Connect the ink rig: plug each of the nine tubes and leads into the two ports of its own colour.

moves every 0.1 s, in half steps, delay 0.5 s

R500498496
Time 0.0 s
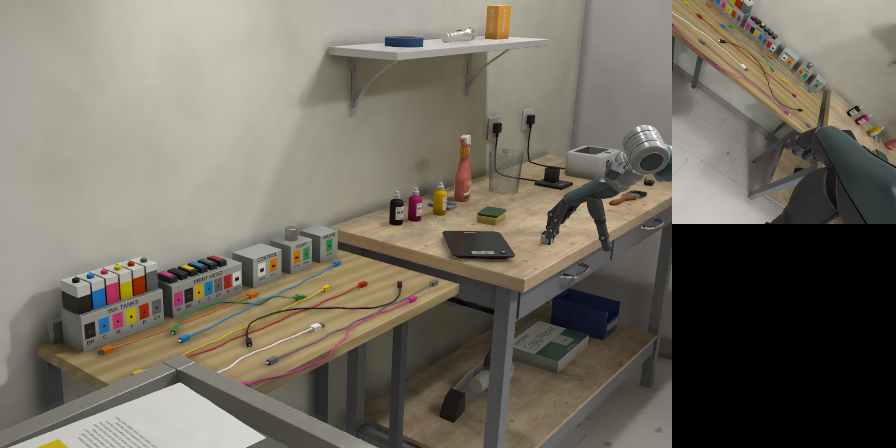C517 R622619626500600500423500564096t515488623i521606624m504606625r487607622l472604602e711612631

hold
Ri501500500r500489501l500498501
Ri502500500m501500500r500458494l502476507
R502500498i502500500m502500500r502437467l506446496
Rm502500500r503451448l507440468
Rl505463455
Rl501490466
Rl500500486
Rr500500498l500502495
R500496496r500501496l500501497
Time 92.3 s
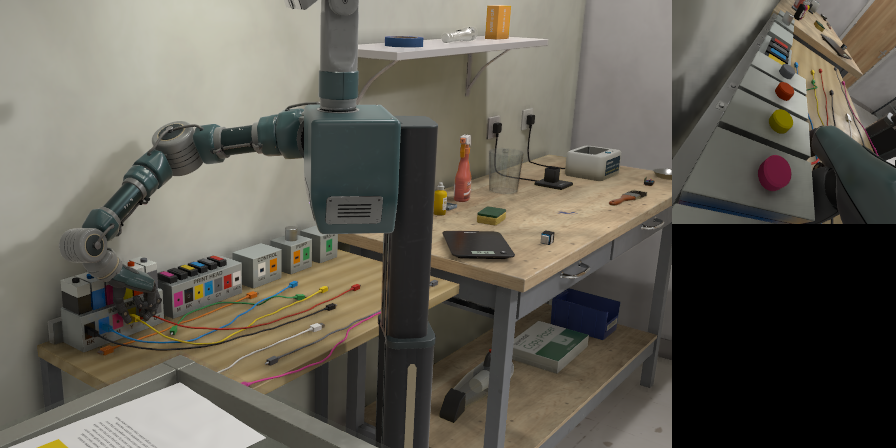C517 R394672646500600510580495560022t515528624i524565625m506566625r490541565l479539559e414587683

R549478460
R542484467
R530488476
R517494487
R506498494
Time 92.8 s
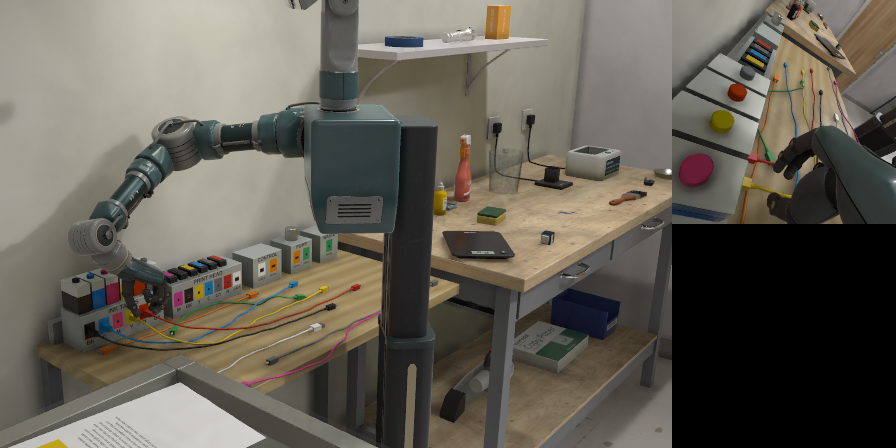C517 R403665638499600510580495560022t515528624i524565625m506566625r490540566l479539559e413585682

hold
hold
B499499499
B495494491
B488486477
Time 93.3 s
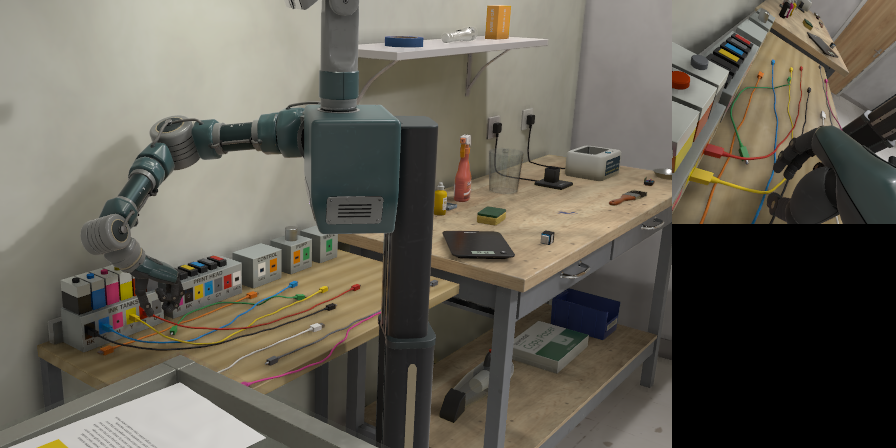C517 R410663633499600510580495560022t515528624i524565625m506566625r490540566l479539559e413584680

R504498504500500500500 B478476460
B470468446
B464462436
B461459432
B461459432
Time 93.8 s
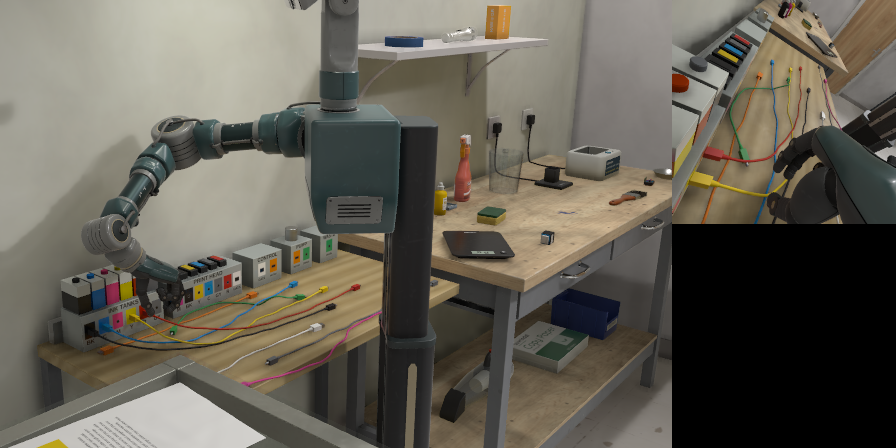C517 R412663641500599510582494556022t515528624i524565625m506566625r490540566l479539559e416584686

B463462436
B468467443
B476474456
B485483471
B494493488
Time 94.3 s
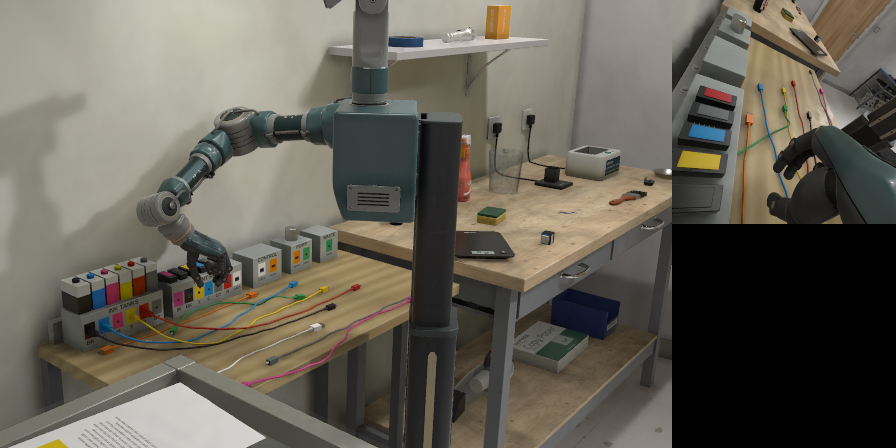C517 R436663684502600509593495537022t515528624i524565625m506566625r490540566l479539559e451584728

hold
R500500496
hold
hold
hold
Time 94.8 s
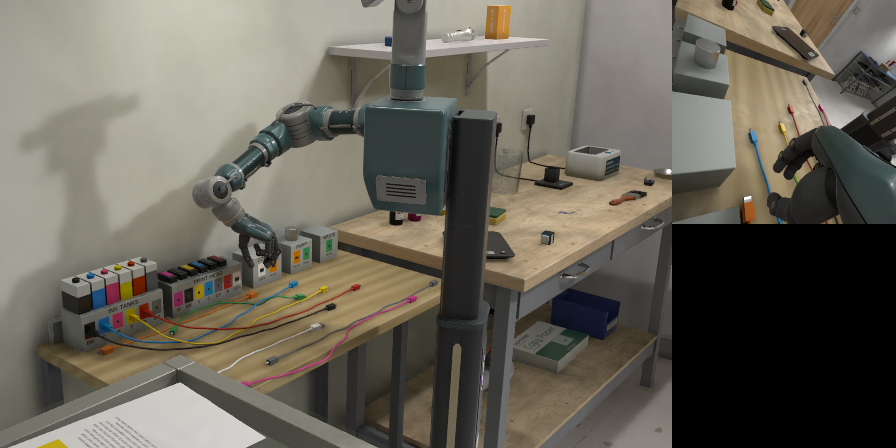C517 R456663707503600509597495524022t515528624i524565625m506566625r490540566l479539559e477584749

hold
hold
hold
hold
R514500493500508500500t500501500i500499500m500499500
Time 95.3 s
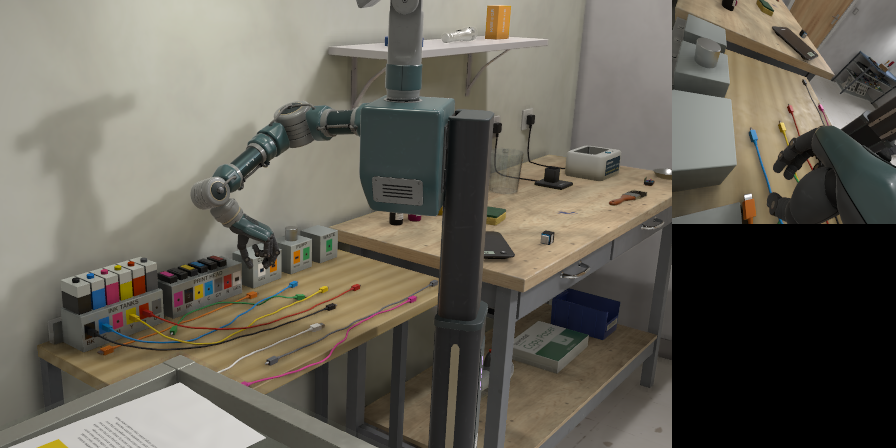C517 R455663707503600509597495524022t515528624i524565625m506566625r490540566l479539559e476584749

R525502488500516500500t500504500
R541506479500526500500t500501500
R554510472502536500500t500504499i499498499m500498499
R572512465502546500500t500499500i500501500m500500501
R585512460502556500500i500501501
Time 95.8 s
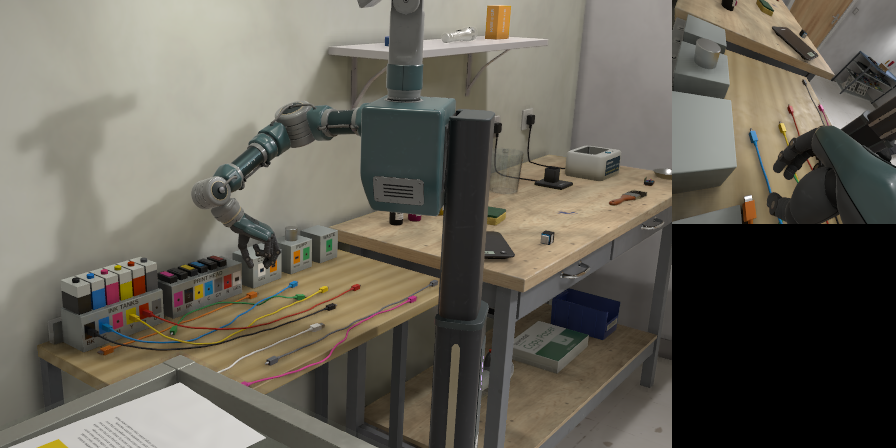C517 R456663706503600509597495522022t515528624i524565625m506565625r490540566l479539559e477584749

R591512457500560500500i500501501
R591510457500560500500
R589512457500560500500
R585516460502558500500
R570524467500550498500
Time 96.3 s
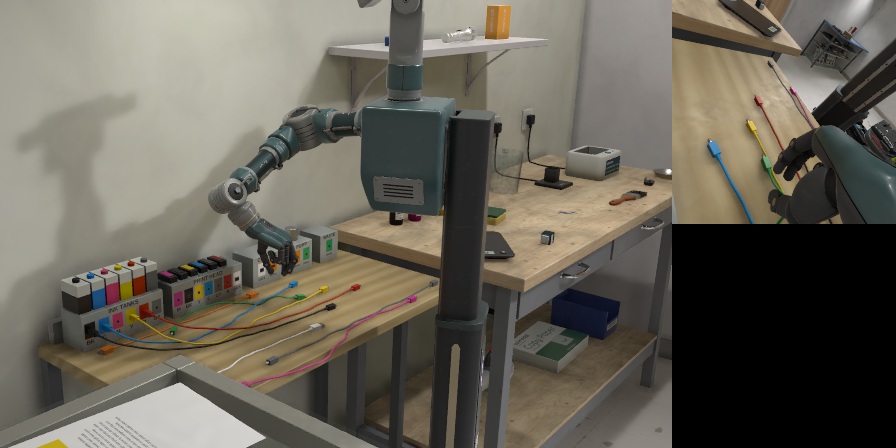C517 R472666699506599509599495486019t515530624i524565625m506565625r490540566l479539559e483589757

R552530474500540498500e538516523
R529532486500526500500
R510530493500514500500
R502520498
hold
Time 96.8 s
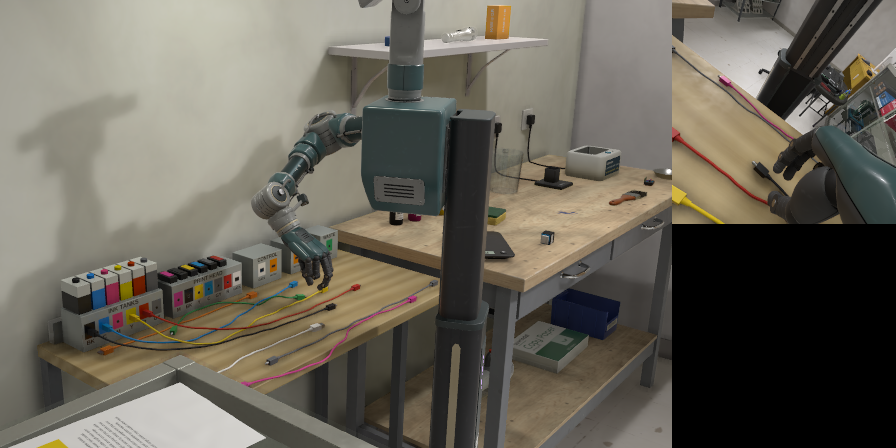C517 R494670689510599506578496438020t515530624i523565626m506565626r490540566l479539559e497594767

hold
hold
R504508502t500501500i500498499m500498499
R508516505t500506499i500496499m500496498r500500499l500500499
R508520503t500501500i500499500m500498499r500501500l501500500
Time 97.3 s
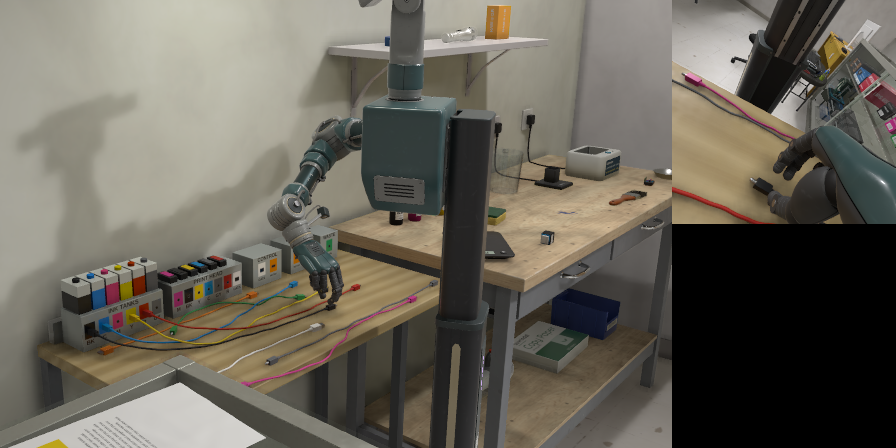C517 R498676687511599505569496428020t515530624i523565626m506565626r490540566l479539559e500597768

R504520500t500505498i500497499m500497499r500500499l500501499
R500520498t500498501i500501500m500501501r500500501l500500501
R500516498
R502508498i500502501
hold
Rt500499500
hold
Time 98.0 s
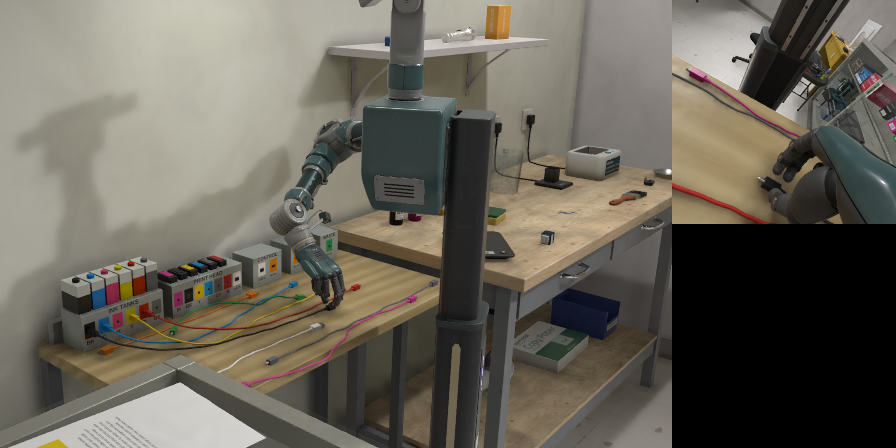C517 R499681688511599505569496428012t516534623i523561625m506561624r490540565l479539559e501599768

Rt500502500i500497500m500498500
Rt500504500i500495500m500495500
Ri500495500
Rt500505500i500494500m500495500
Rt500505500i500494500m500495500
Rt499500500i500499500m500495500
Rt500507497i499496498m500498498
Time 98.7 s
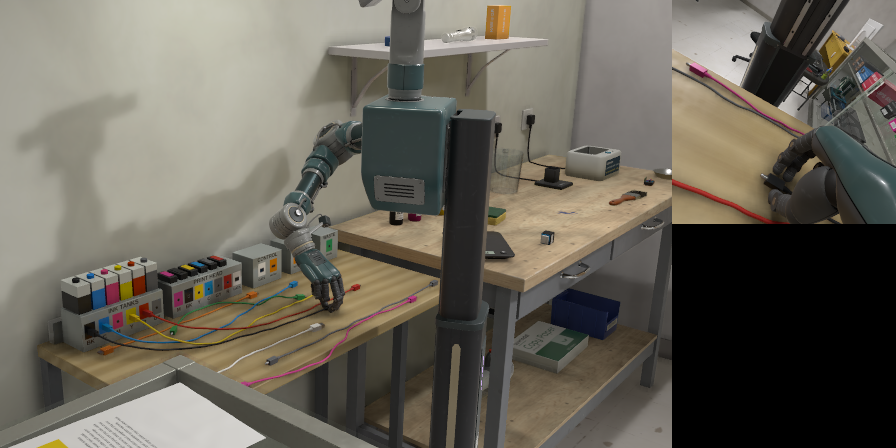C517 R499682688511599505569496428015t515532624i524561626m506562625r490540566l478539560e501600768

Rt502519493i498491496m500493496r500500497l501501498
Rt503529488i497486495m499489494
Rt504530487i497486494m499487493r500500497l501500497
R502500498i497485493r500500497l500500497
R502490498r500500497
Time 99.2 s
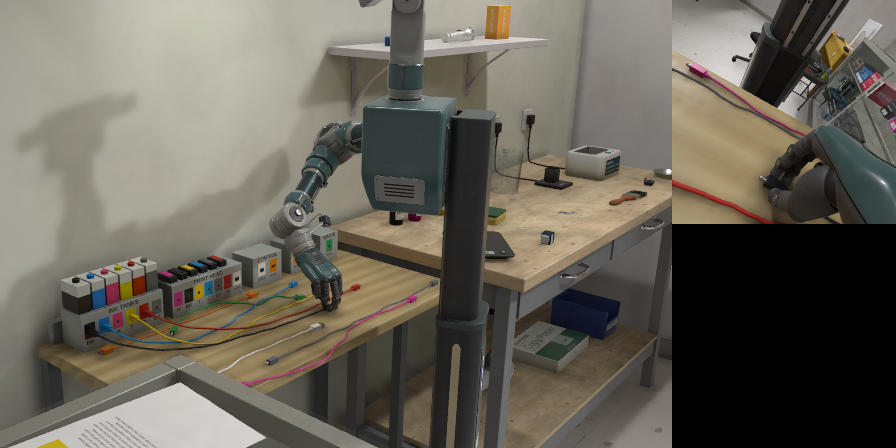C517 R499682688511599505569496428009t515533625i524557626m506556626r490540566l478539560e501600768

R500476496500498502500t503521492i497488495m500490495r500500497l500500498
R491460485500490502500i497489496m500491496r500500497l501501498
R478446468500480500500l501501498
R458438445500468498500r500501497l500501498
R442434428500456500500
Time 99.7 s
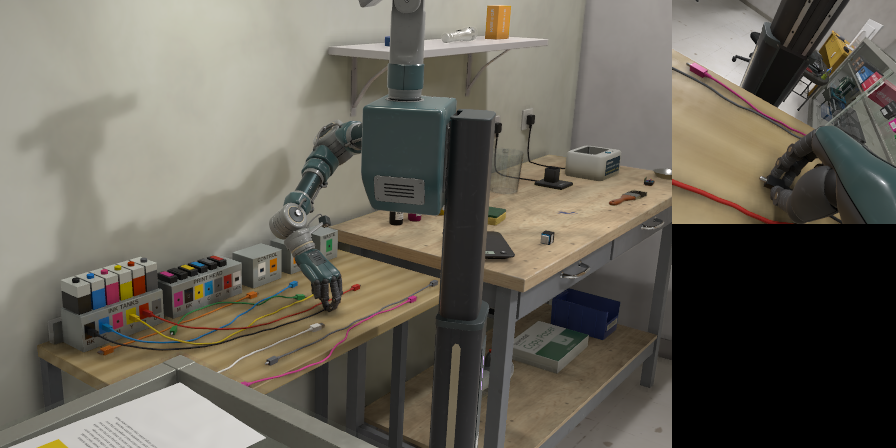C517 R499682688511599505569496428005t515536624i524556625m506556625r490540562l479539556e501599768

R436432417500448500500
R433432415498446500500m499490495r499501499l500501498
R424440419498444500500
R414450424500444500500r499501499
R403464431500444500500t503523491i497487495m499489495r500502499
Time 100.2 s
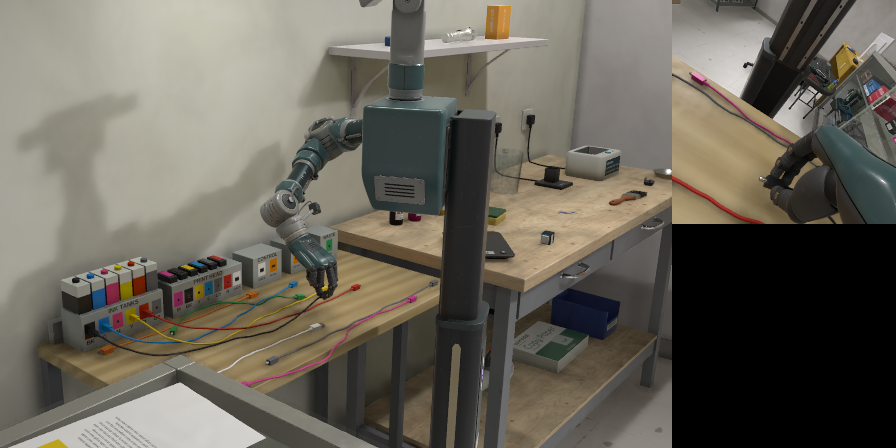C517 R492669680510599506581496442005t514536624i524556626m506557625r491541558l479541553e486595757

R393478442498444502500t504526489i497486494m499487494e465504376
R389494458498442502500t504529487i497484493m500486493e481526381
R392512478500440502500m500486493e490518388
R406534509500440502500
R421556540500440502500i494486494e502514452
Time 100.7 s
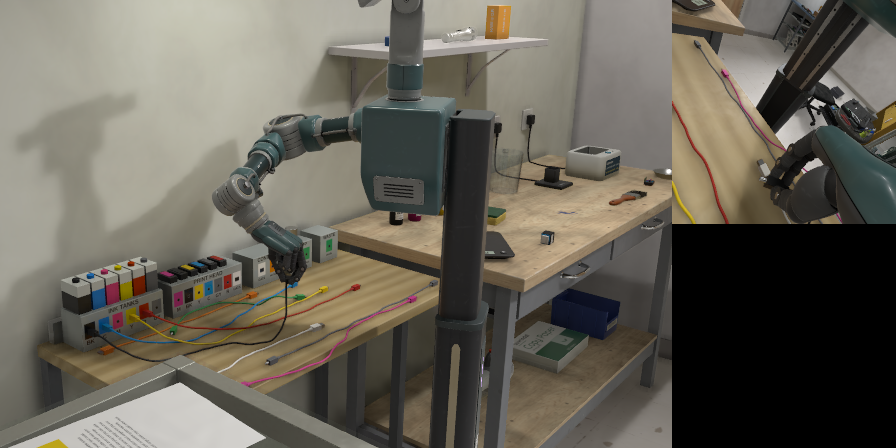C517 R471653660506599509599495490005t514536624i524556626m506557625r490542556l478542551e465588724

R435568565500446504500e507530487
R446572576500456504500e511540511
R451560570500472504500e509532511
R456542555502486502500
R469526536502494502500
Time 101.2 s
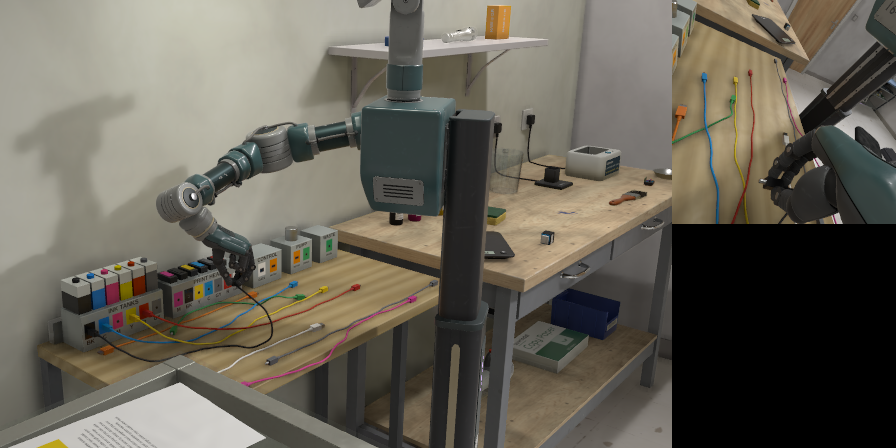C517 R442656654502600510590494543004t514536624i526554625m506556625r490543556l478542551e463592700

R480516522
R491508511t505526489i497486494m499487493
Rt504521492i498488496m499489495
R502500502500500502500
hold
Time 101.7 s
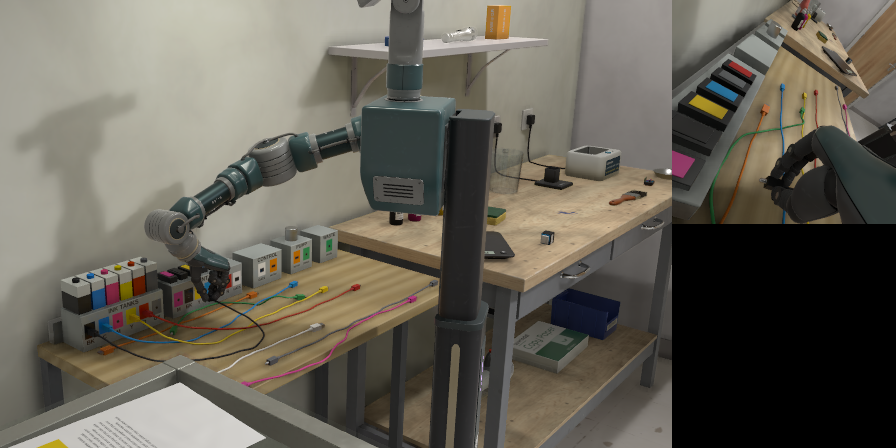C517 R428670669500600510575494566004t513537624i524555626m506556625r490543556l478542551e464599700

hold
hold
hold
R498500504500504500500
R493502509498508498500
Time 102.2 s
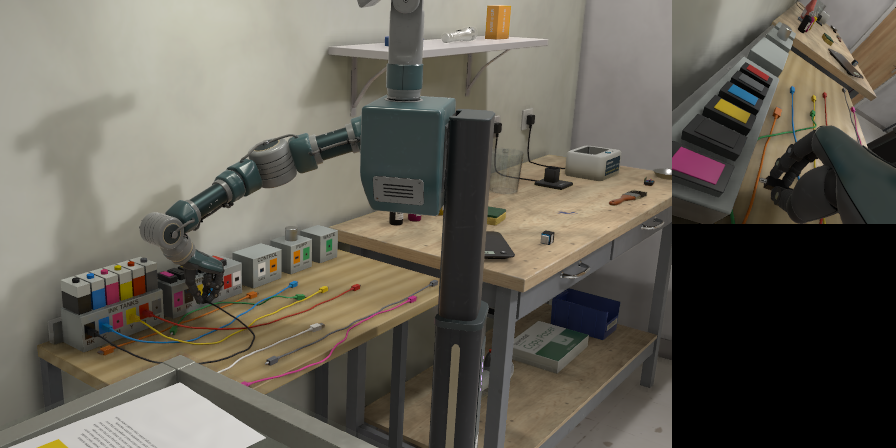C517 R426672671499600510574494567005t514536624i525555626m505556625r490543556l478542551e464599700

R489504509498512498500
R489504509498512498500
R491502509
R491500511
R491498509
R492498507
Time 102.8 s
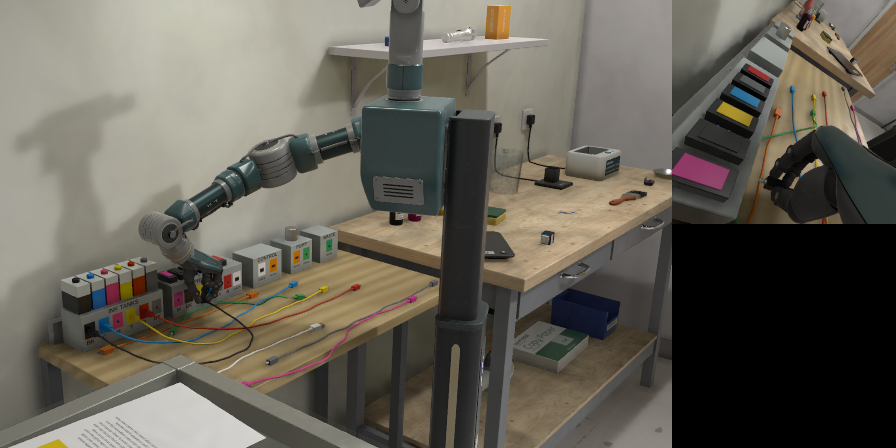C517 R425672673500600509577494564005t514536624i525555626m505556625r490543556l478542551e465599699

R492498507
R494498506
R496498504
R496500504t504525490i496487494m500488494
Rt505528488i496485493m500487493
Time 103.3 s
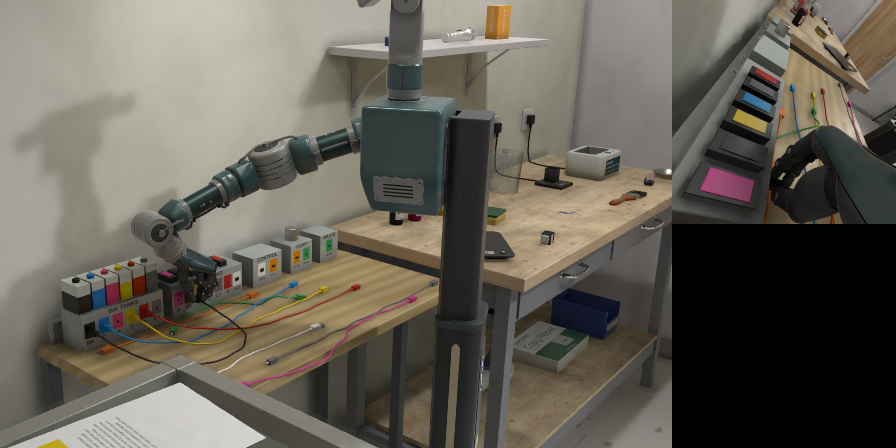C517 R421672675501600508579494560005t514536624i525555626m505556625r490543556l478542551e465599696

Rt505530487i496484493m500485492
hold
R494498504
R492498507
R491500509
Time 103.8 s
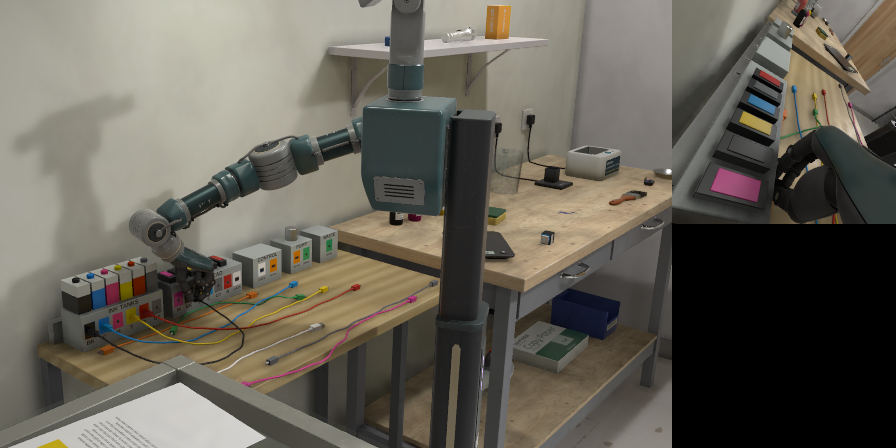C517 R421672675501600508579494561004t513536624i524555626m505556625r490543556l478542551e465599695

R489500511
R487500511
R485500511
R487500511
hold
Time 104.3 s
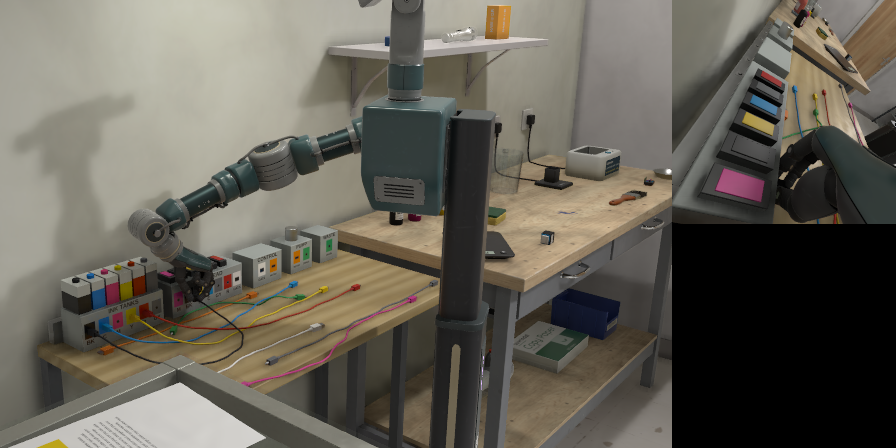C517 R420672676501600508579494561004t512537624i524556626m503556625r490543556l478542551e465599694

hold
R489500513
R489502515
R489502515
hold
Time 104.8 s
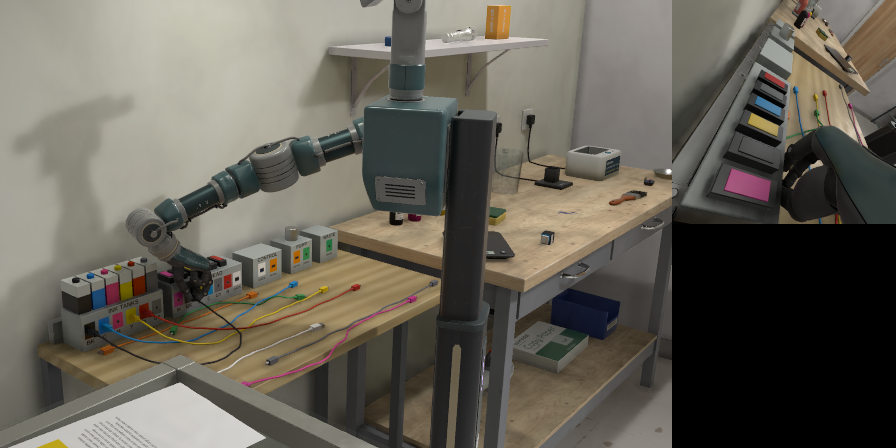C517 R419672676502600508579494560004t512538624i524557626m503557626r490543556l478542551e465599691

hold
R496500504
R504498496
R504498496
hold
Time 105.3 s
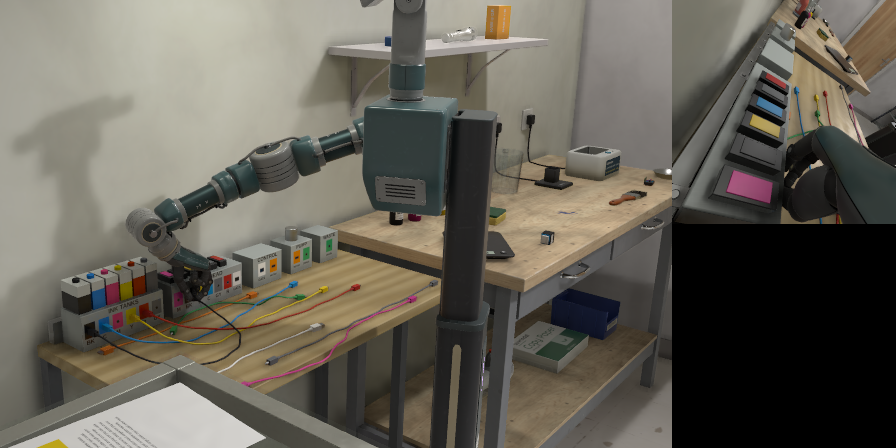C517 R419672677502600507579494561004t511539623i524557626m502558626r490543556l478542551e465599691

hold
hold
Rt505520492i497488495m502488494r500499502l500499501
Rt503505498i499498498m503498498r500499504l501499503
Rt502494500i500506499m503504499r500498508l501498507
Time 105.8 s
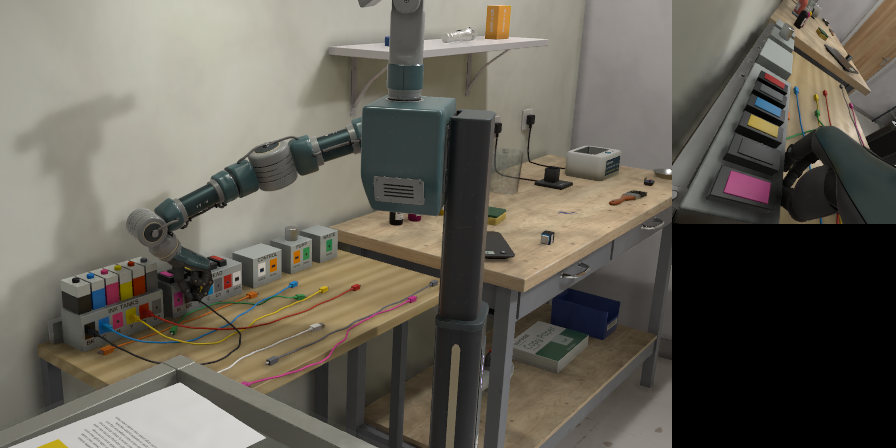C517 R419672677501600508580494560004t512538624i525556626m503557626r490543556l478542551e465599694

Rt502493501m502505500r500499505l500499505
Rt502492501i499505499m501505500
Rt501496501i499502500r500500502l500500502
Rt500499500
Ri500499500m500499500r500500502
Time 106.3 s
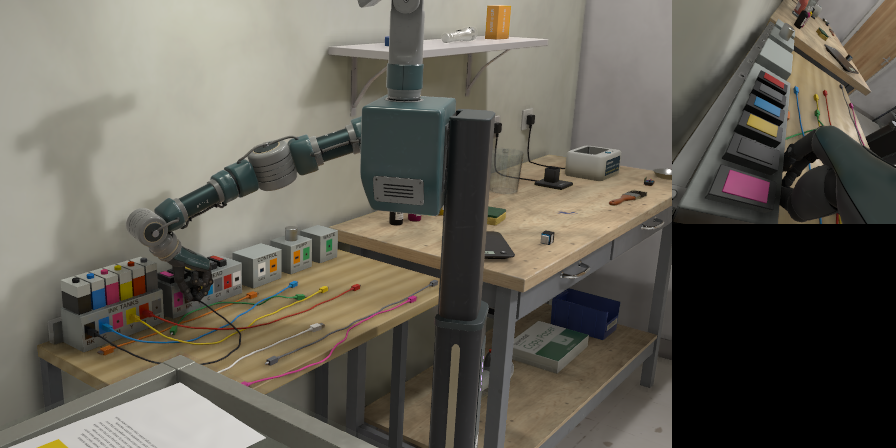C517 R419672676501600508579494561006t514537624i525558626m505559626r490542559l479541553e465599694

R504494498l500500501
R508490497r500499501
R520480495500504500500r500499501
R536474493500508500500
R559478512500520500500
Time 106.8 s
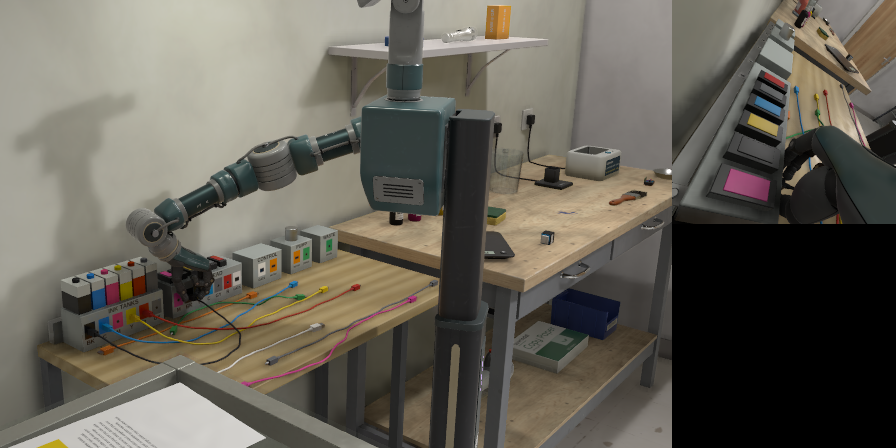C517 R419672676501600508579494560018t515531624i524563625m507564625r490541565l478540558e465599694

R579488532500534500500
R592494549500544500500e517496623
R601498557500548500500e519466625
R607498560502552500500e529462622
R609500558502552498500e547484619
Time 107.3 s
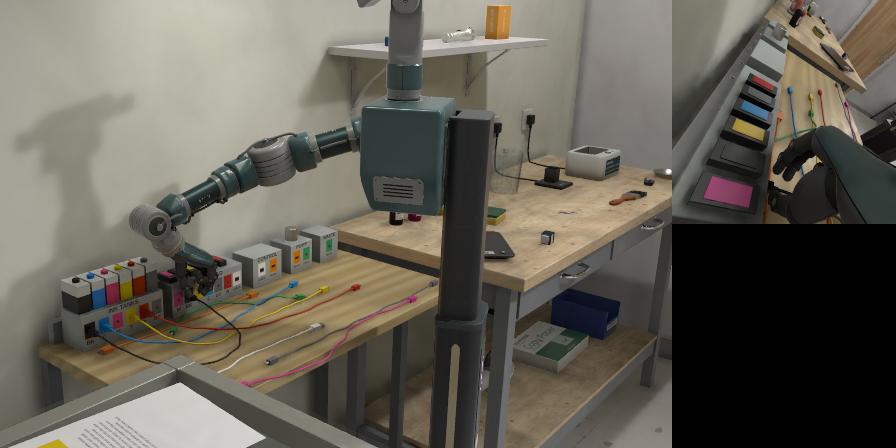C517 R424668675501600509582495557017t515531624i524563625m507563625r490540566l478540559e464597705

R607500558500552498500e563498618
R607502558500552498500
R605502558502552498500
R604506556502552498500
R602510557502550498500e611508594
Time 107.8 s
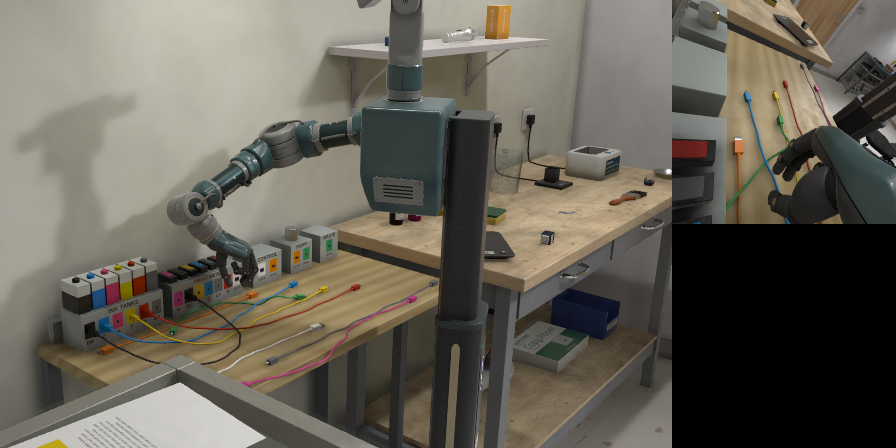C517 R449667690502600509598496519017t515531624i524563625m507563625r490540566l478540559e472592739

R598514555502548498500
R580522544502542498500
R559528532502534498500
R531530516500524500500
R510528505500514500500
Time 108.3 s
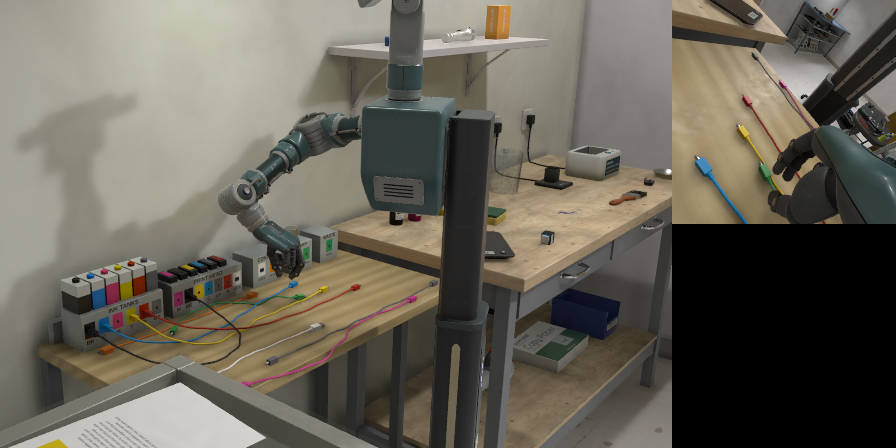C517 R478668705506599508596496472017t515531624i524563625m507563625r490540566l478540559e497593767

R502516498
hold
R502500498
hold
hold
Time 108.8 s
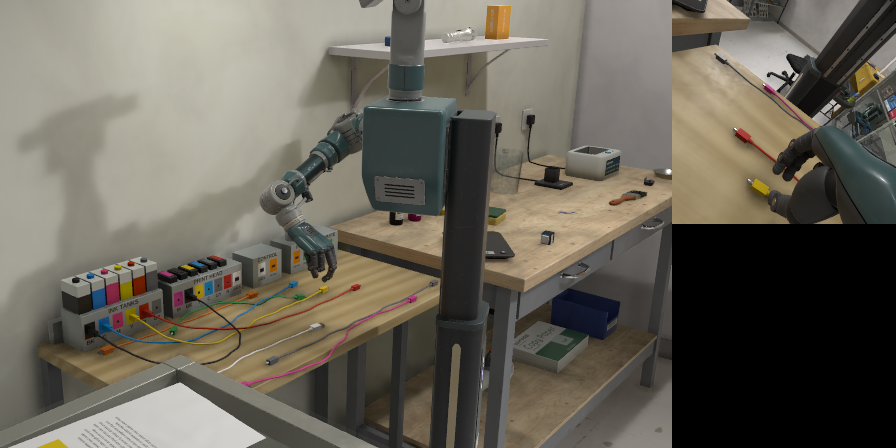C517 R494674715509599506582496443017t515531624i524563625m507563625r490540566l478540559e514594777

hold
R502508502500502500500
R504516506
R504520504
R504520500
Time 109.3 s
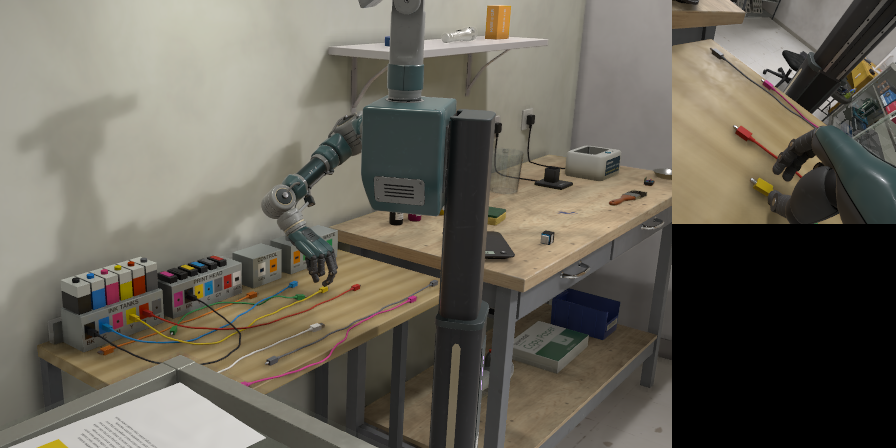C517 R494676715510599506582496443017t515531624i524563625m507563625r490540566l478540559e514595777

R502518498
R500516498
hold
hold
hold
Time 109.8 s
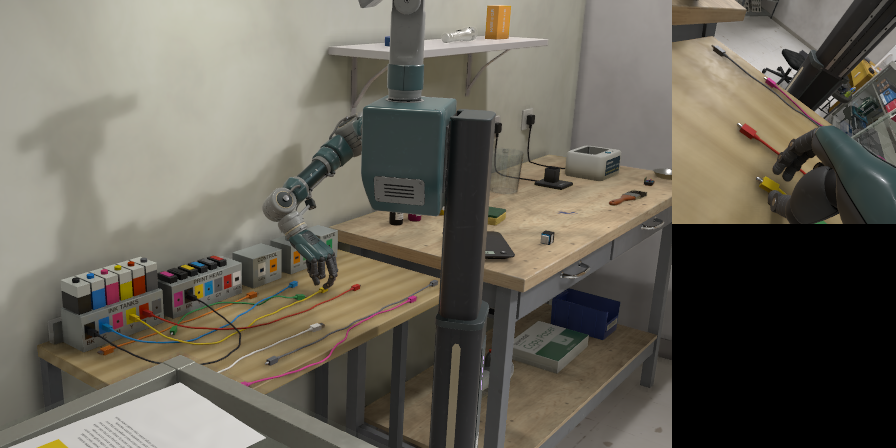C517 R494679716510599506581495442017t515531624i524563625m507563625r490540566l478540559e515596777

R502502498t500505500i500496500m500495500
hold
Ri500496500m500495500
Rt500506500i500495500m500495500
Rt499507499m500495500
Rt499506499i500495500m500494500
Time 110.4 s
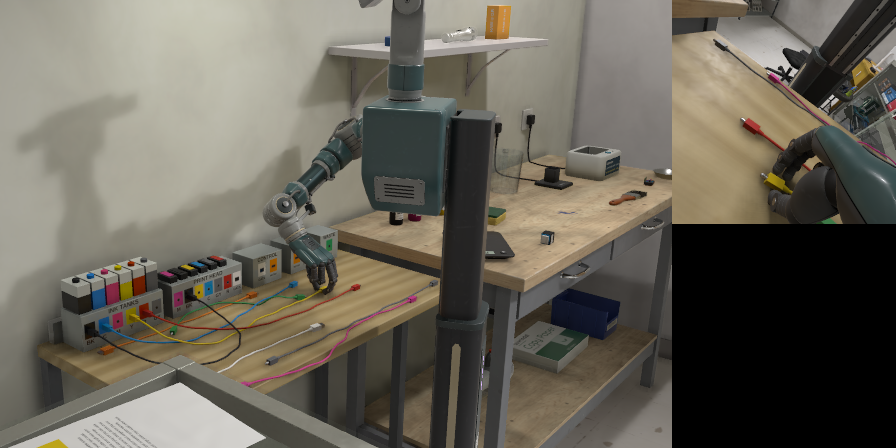C517 R494682716510599506581495442017t515531624i524562625m507563625r490540566l478540559e514597776

Rt500509497i499497499m499497498
Rt502521492i498493496m499493495r500500498l501500498
Rt503531486i497488494m499488492r500500497
Rt504531486i497486494m499486493r500500497l501501497
R504496496r500500497
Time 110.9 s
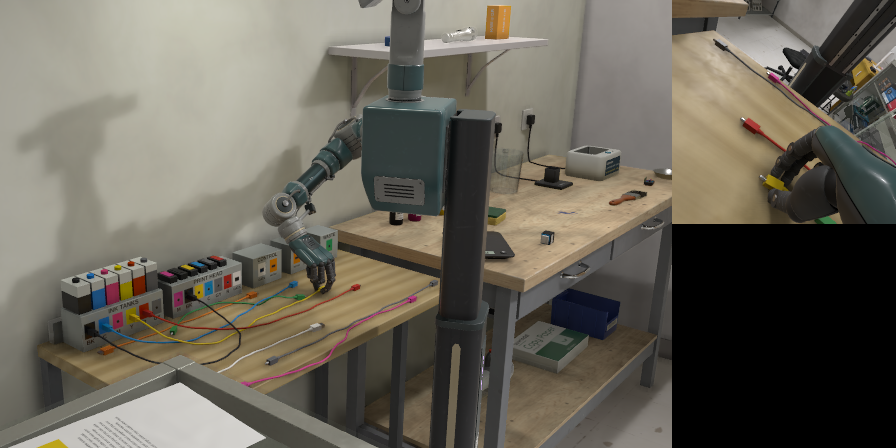C517 R494682716510599506581496442008t515533625i524556626m507556626r490540566l478540559e514597776

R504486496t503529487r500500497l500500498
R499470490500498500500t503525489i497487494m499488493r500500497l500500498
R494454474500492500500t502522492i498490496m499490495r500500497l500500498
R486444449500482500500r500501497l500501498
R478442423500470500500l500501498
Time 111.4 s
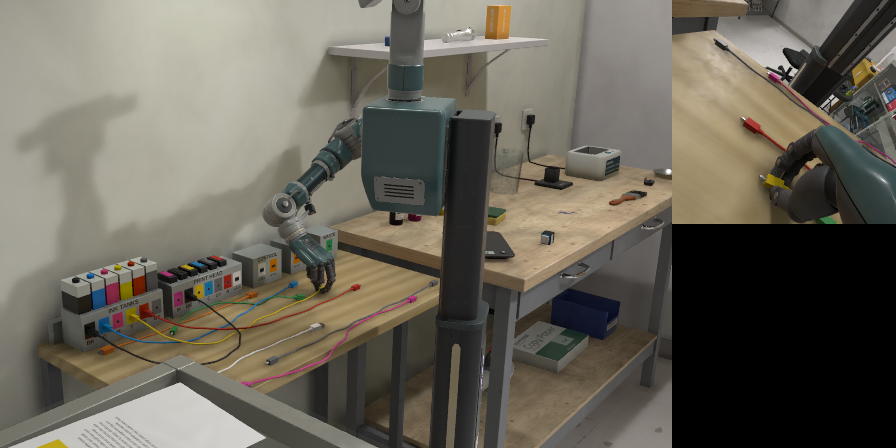C517 R494682716510599506581496442005t515536624i524556625m507556625r490540563l479540556e514597776

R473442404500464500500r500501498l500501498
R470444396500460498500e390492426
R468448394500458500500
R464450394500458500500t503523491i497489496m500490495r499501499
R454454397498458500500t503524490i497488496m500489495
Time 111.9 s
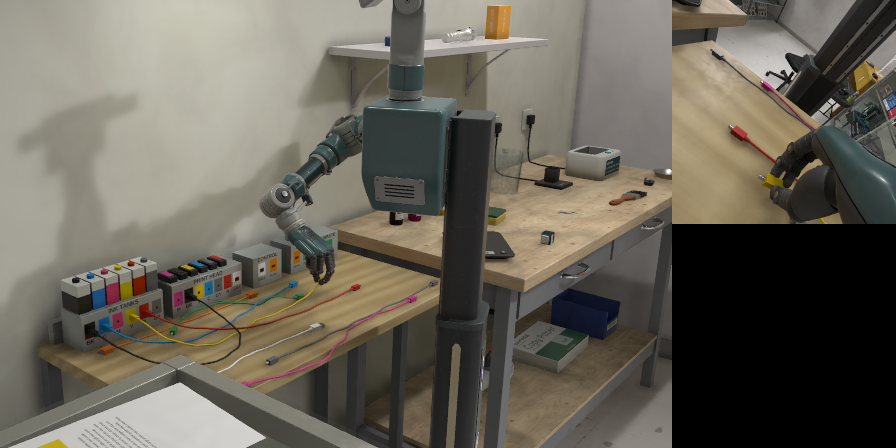C517 R492671709509599507586496450004t515537624i524557625m505555625r490541558l479541553e505595773

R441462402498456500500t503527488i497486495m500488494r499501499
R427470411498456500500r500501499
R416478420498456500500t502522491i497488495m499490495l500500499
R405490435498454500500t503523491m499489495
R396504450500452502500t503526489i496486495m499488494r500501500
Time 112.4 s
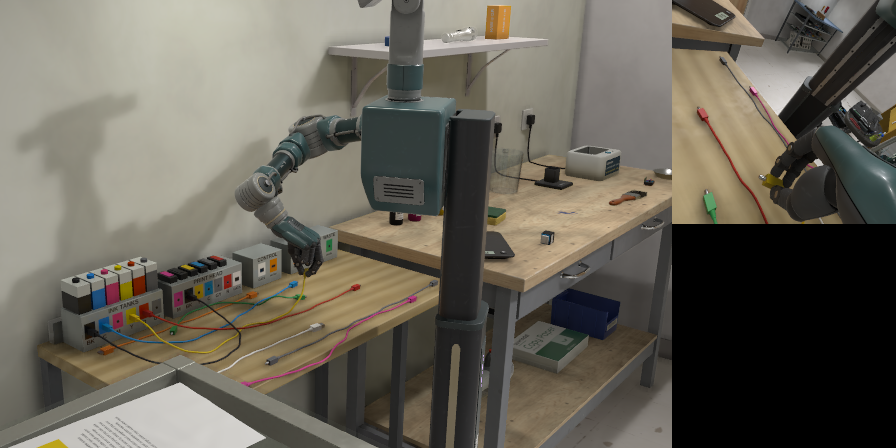C517 R482657682506599510599495486004t515537624i524557625m506555625r490542556l478542551e477593747

R400526479500450502500t504528487i496485494m499486493e485506409
R413550519500450502500t504530486i496484493e498526446
R430566551500454502500e507538483
R443570570498460502500e511538511
R451562572500472502500e509528515
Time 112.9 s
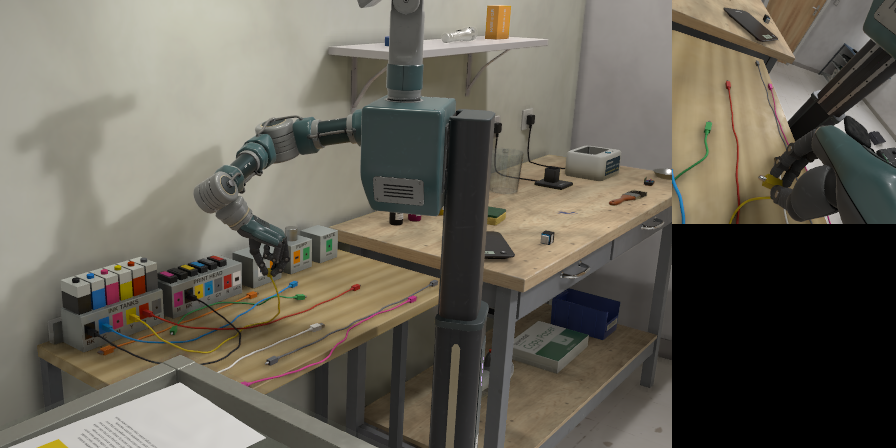C517 R459651661503599510596494528004t515537624i524557626m506555625r490543556l478542551e463589715

R456548559500484504500e509526513
R463530543e509524509
R476518528
R487510517
hold
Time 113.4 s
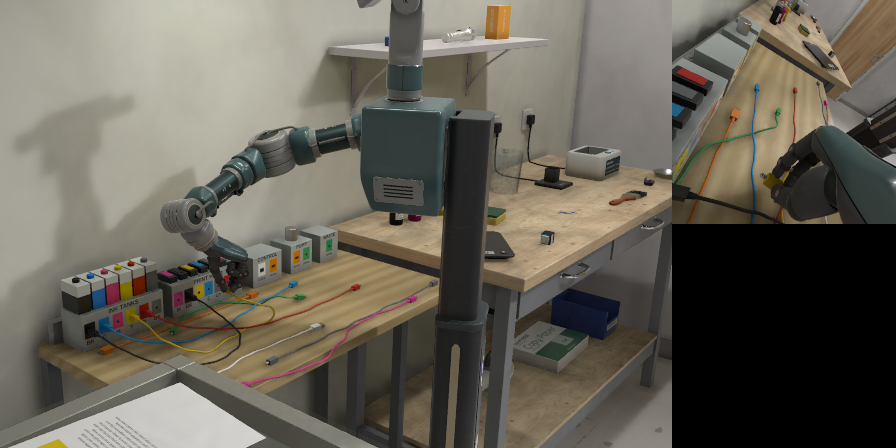C517 R437667671500600510576494565002t515538624i522558626m502552624r490543556l478542550e464597709

hold
hold
hold
hold
hold
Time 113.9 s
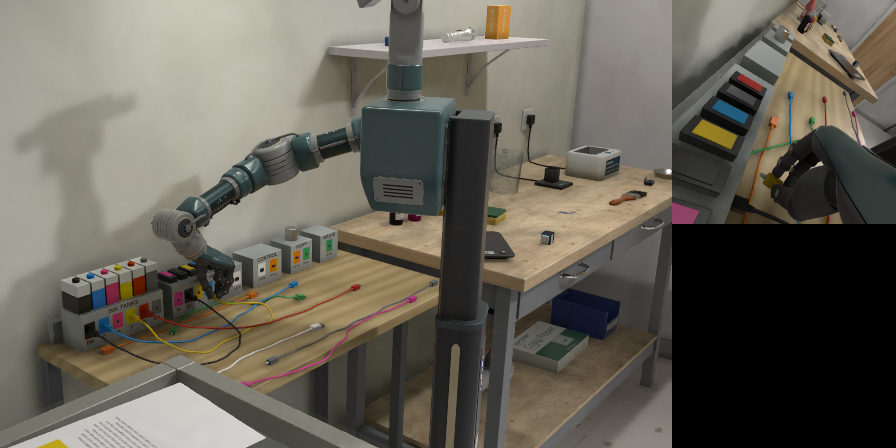C517 R431671677499600509574495567002t515538624i522558626m502552624r490543556l478542550e465600710

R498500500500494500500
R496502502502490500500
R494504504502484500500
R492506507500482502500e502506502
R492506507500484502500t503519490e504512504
